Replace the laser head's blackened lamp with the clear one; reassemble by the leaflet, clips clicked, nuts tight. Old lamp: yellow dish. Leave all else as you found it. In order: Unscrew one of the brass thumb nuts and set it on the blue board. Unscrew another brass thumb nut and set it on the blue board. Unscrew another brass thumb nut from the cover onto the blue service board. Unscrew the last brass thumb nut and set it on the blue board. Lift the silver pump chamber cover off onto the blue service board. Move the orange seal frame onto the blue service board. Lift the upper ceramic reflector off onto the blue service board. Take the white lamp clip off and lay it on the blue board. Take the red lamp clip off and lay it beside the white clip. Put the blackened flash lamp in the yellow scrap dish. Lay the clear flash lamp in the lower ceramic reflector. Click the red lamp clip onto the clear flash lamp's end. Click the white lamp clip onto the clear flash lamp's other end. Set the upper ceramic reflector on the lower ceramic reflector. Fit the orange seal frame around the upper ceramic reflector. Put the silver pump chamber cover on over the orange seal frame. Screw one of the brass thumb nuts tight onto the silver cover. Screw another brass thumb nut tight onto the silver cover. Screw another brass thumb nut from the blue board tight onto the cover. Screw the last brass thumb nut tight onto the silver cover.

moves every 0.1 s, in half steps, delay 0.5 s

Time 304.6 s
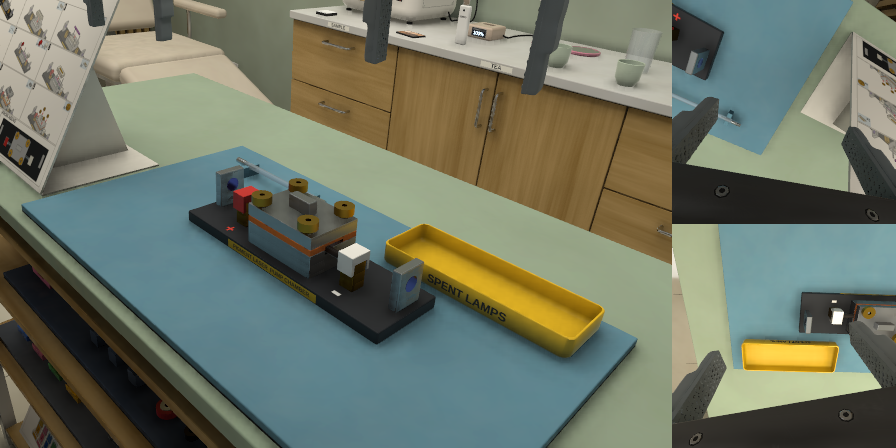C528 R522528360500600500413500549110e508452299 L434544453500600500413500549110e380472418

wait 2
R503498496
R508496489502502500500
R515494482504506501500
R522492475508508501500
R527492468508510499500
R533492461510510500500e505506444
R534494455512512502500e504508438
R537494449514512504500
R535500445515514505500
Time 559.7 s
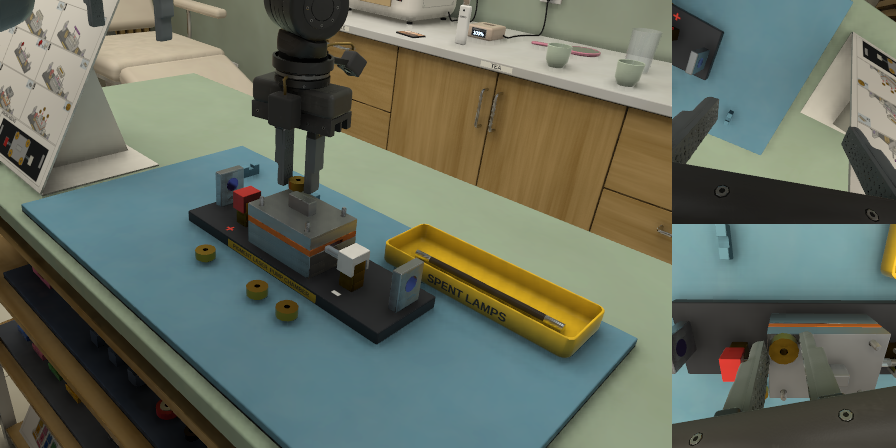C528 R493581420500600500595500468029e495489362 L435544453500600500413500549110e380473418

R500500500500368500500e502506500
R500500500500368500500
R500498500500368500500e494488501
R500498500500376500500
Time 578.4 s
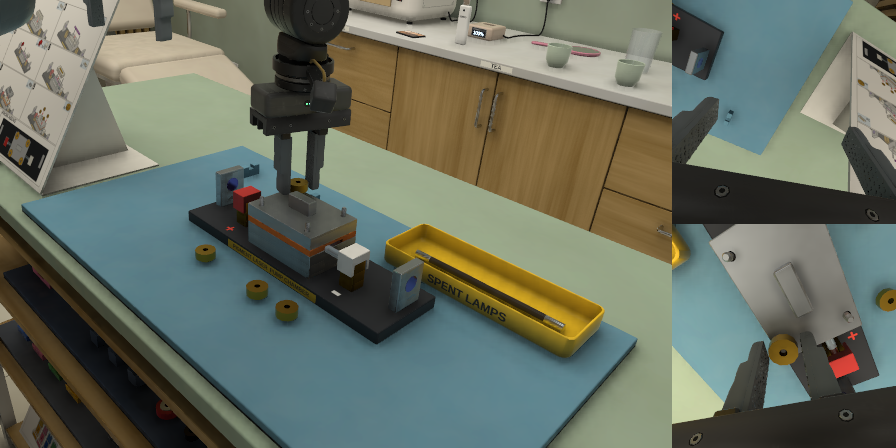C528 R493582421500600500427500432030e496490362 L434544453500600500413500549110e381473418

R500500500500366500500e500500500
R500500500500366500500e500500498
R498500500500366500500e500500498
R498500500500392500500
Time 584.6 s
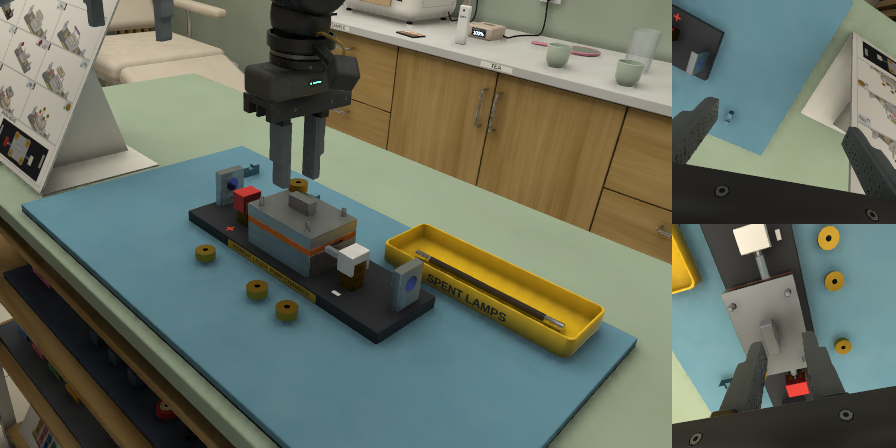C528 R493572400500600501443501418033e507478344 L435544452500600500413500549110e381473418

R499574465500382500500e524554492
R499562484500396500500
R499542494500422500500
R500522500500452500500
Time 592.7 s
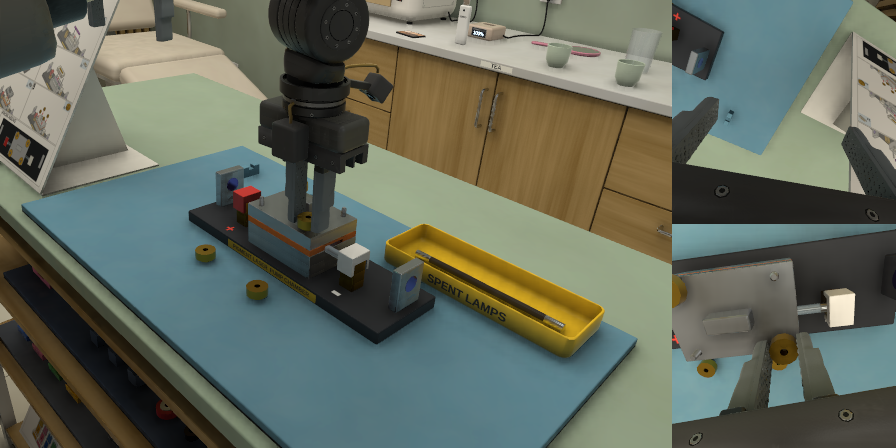C528 R497581396500600500563500422024e514491341 L435544453500600500413500549110e381473418

R500500500500634500500e500500500
R500500500500634500500
R500500500500634500500e498496502
R500500500500634500500e500496498
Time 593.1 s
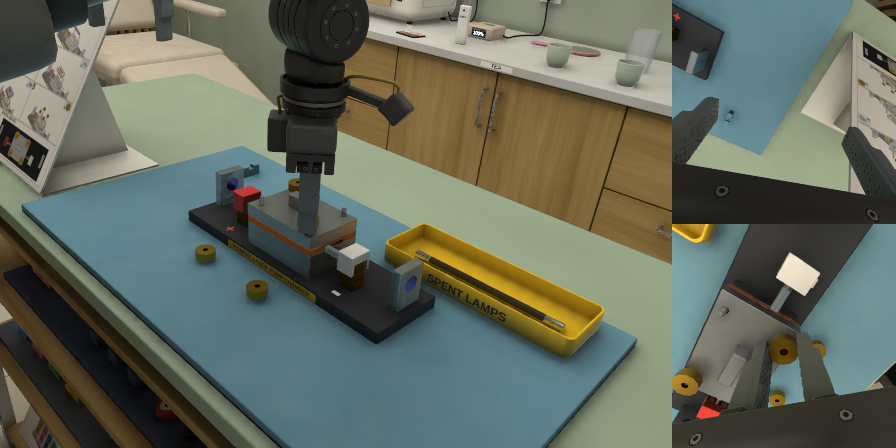C528 R497581396500600500478500402024e514491341 L435544453500600500413500549110e381473418

R500500500500634500500
R500500500500634500500
R500500500500626500500e507516497
R500500500500584500500
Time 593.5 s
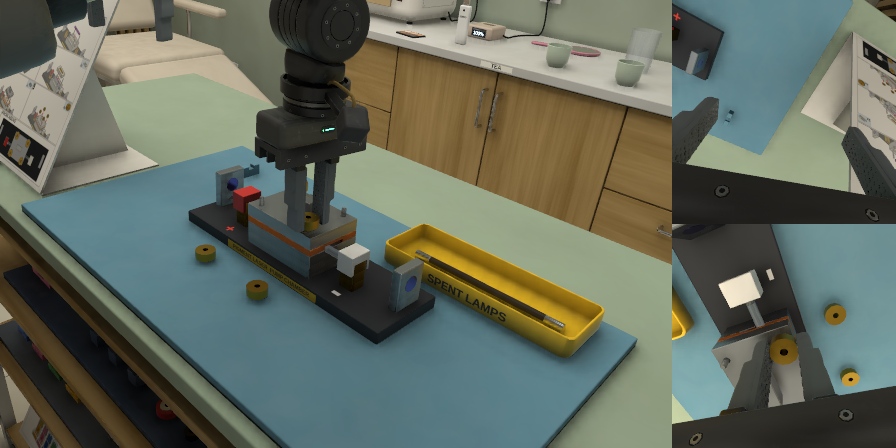C528 R497581396500600500416500446024e514491342 L435544453500600500413500549110e381473418

hold
R500500500500508500500
hold
hold
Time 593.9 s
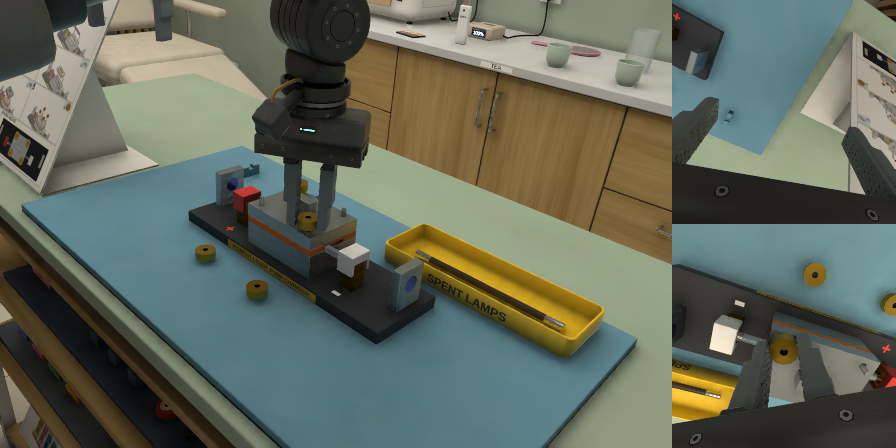C528 R497581396500600500405500532024e515492341 L434544453500600500413500549110e381473418

hold
R500500500500498500510
R500500500500488500506
R500500500500448500500
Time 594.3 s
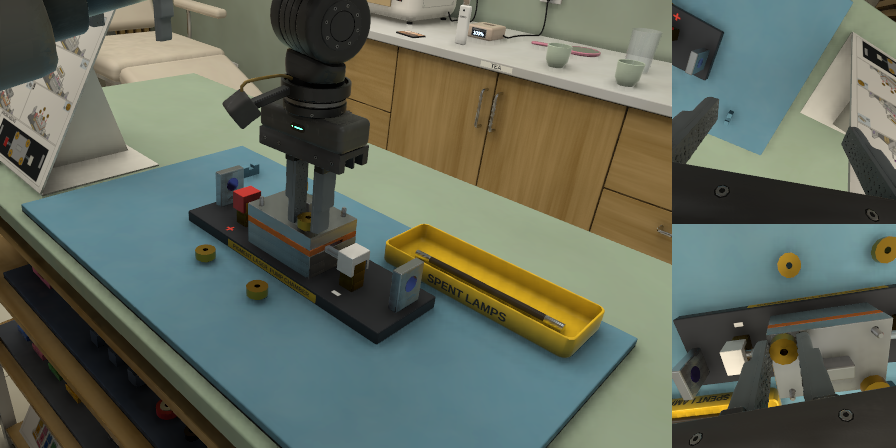C528 R497581396500600500424500564024e515493341 L434544453500600500413500549110e381473418

R498498500500406500500
R498498500502378500500e494482501
R498498500502370500500
R500500500500366500500
R500500500500366500500e489476504
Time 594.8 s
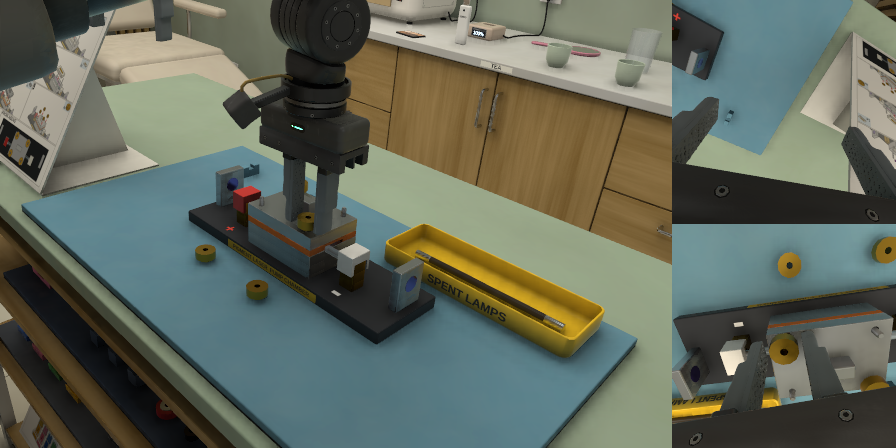C528 R497581396500600500422500563034e515493341 L434544453500600500413500549110e381473418

R500500500500368500500
R500498500500368500500
R500500500500366500500
R500498500502366500500e496492499
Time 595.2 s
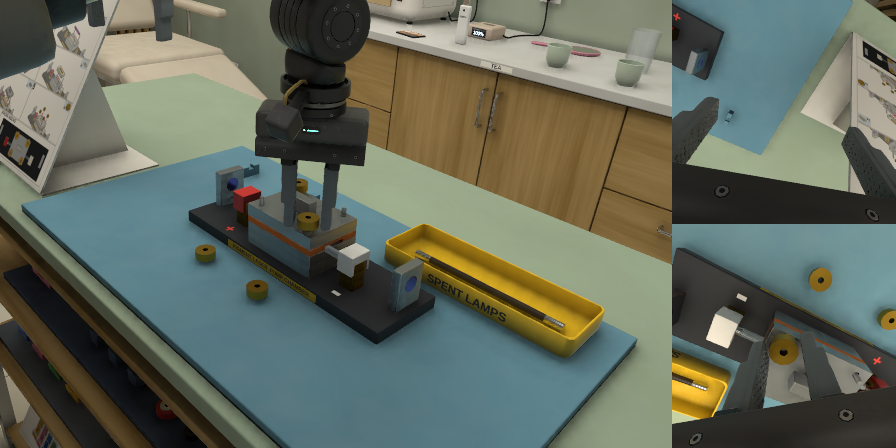C528 R497581396500600500401500485030e514490341 L434544453500600500413500549110e381473418

R500500500502366500500
R500500500500366500500e502504498
R500500500500364500500
R500500500500366500500e504508499
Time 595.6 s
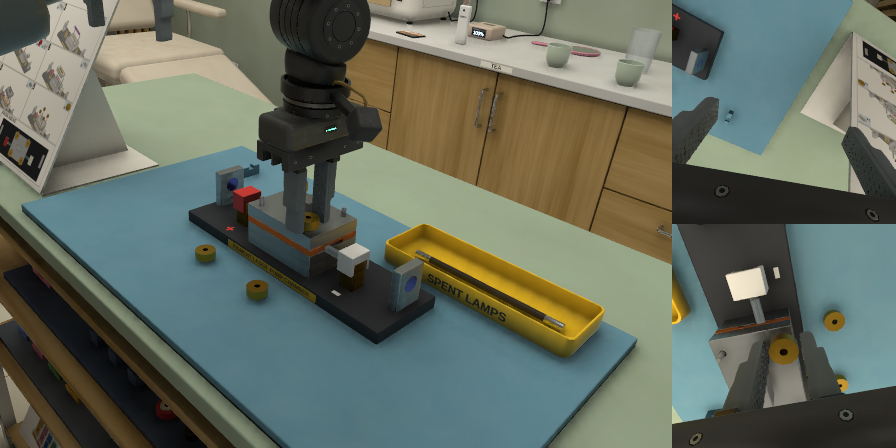C528 R497581396500600500440499420030e512487342 L434544453500600500413500549110e381473418

R500500500500366500500
R500500500500368500500
R498500500500366500500e500498500
R498498500502366500500
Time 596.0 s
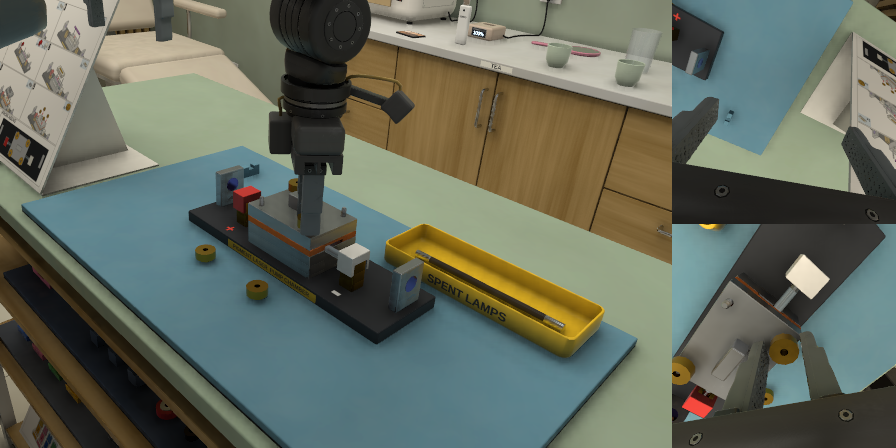C528 R497581396500600500526500403030e512485342 L435544453500600500413500549110e381473418

R500500498502366500500e505506497
R500500498500366500500
R500500500500368500500e502504498
R500498502500368500500
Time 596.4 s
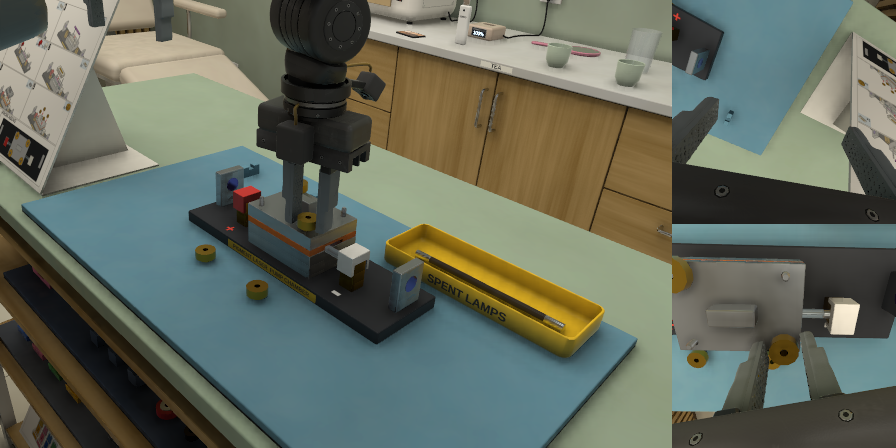C528 R497581396500600499595500470030e511485342 L435544453500600500413500549110e381473418

R500500500500366500500e502504498
R500498500500366500500e502504500
R500500500500366500500
R500500500500374500500
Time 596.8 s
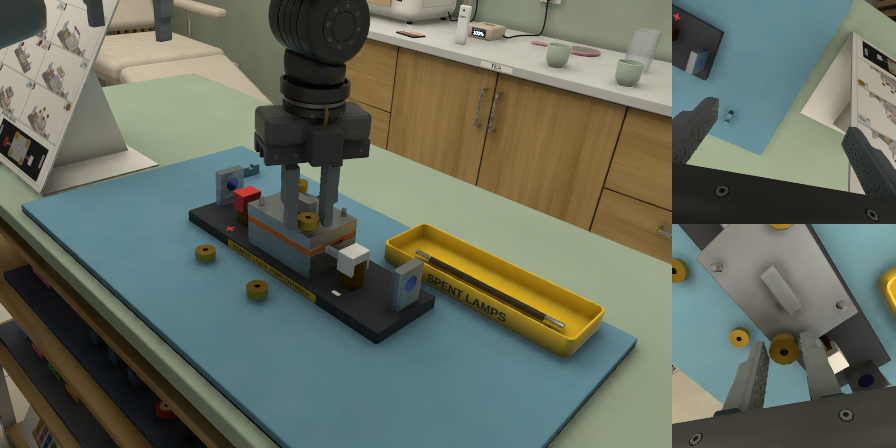C528 R497581396500600500583500556030e512485342 L435544453500600500413500549110e381473418

R498500500500416500500
R498498500500462500500
hold
hold
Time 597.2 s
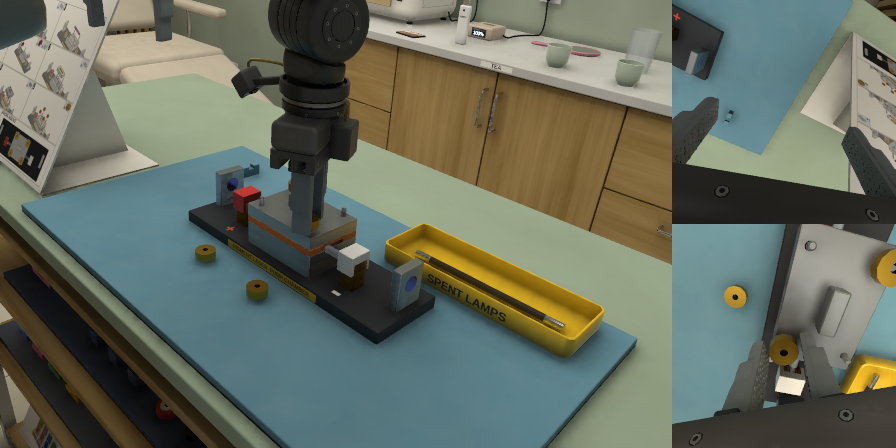C528 R497581396500600500520500598030e512486342 L434544453500600500413500549110e381473418

hold
R500500500500502500488
R500500500500512500500
R500500500500552500500
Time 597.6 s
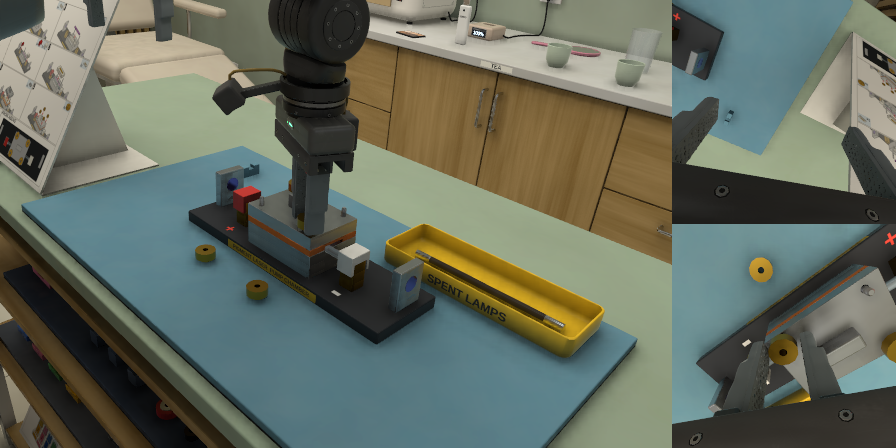C528 R497581396500600500461500592030e511484342 L434544453500600500413500549110e381473418

R500500500500594500500
R500500500500624500500
R500500500500632500500
R500500500500632500490e509516495
R500500500500634500500
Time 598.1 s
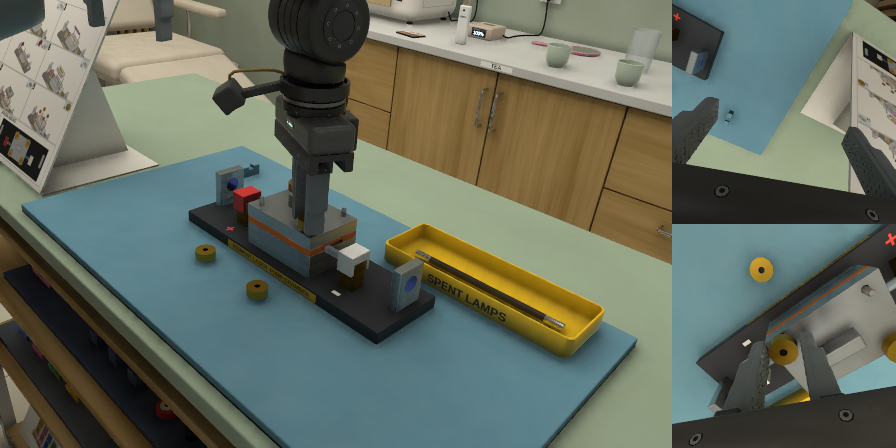C528 R497581396500600500466500594024e511485342 L434544453500600500413500549110e381473418

R500500500500634500500
R500500500500634500500e504510499
R500500500500634500500e500500500
R500500500500634500500
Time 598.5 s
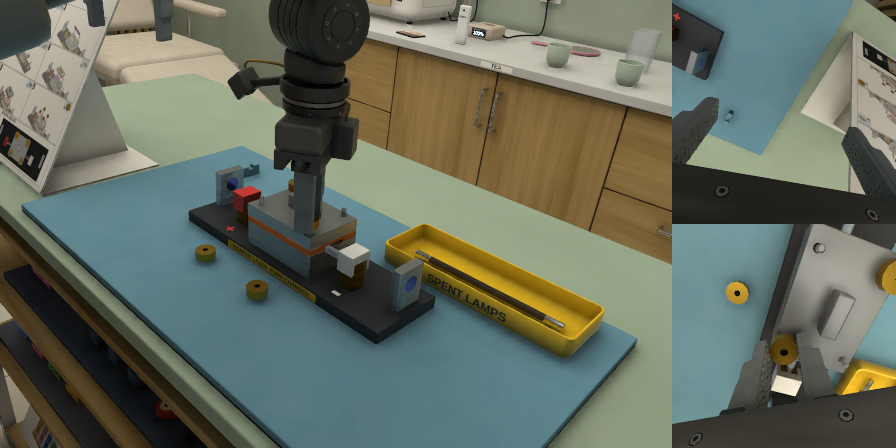C528 R497581396500600500534500594024e513488342 L434544453500600500413500549110e381473418

R500500500500634500500e500500500
R500500500500634500500e500500500
R500500500500634500500e500500500
R498500500500634500500e498498502
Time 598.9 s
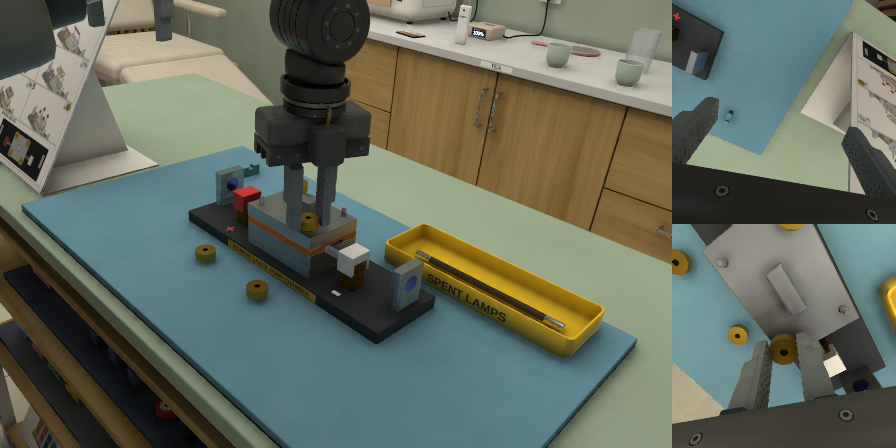C528 R497581396500600500598500522024e514491341 L435544453500600500413500549110e381473418

R498500500500634500500
R498500500500634500500e498498502
R498500500500636500500e500498500
R498500500500634500500
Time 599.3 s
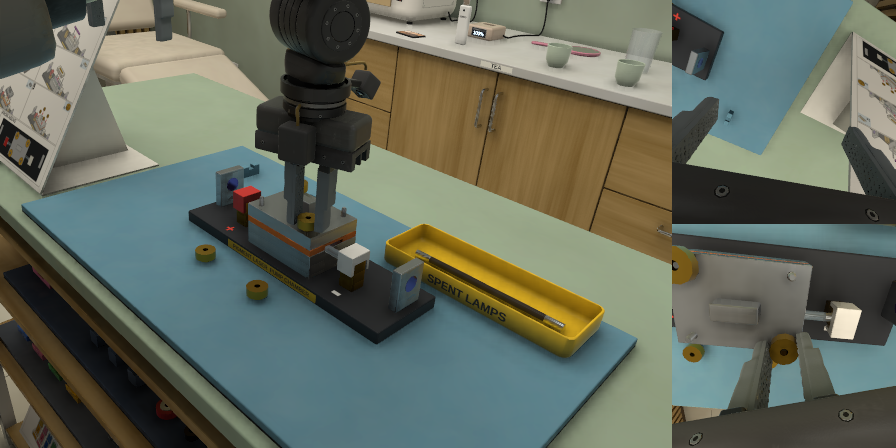C528 R497581396500600500585500447024e514491341 L434544453500600500413500549110e381473418

R498500500500634500500e500498500
R498500500500634502500
R498500500500634500500e498496500
R500500500500634500500e498496500
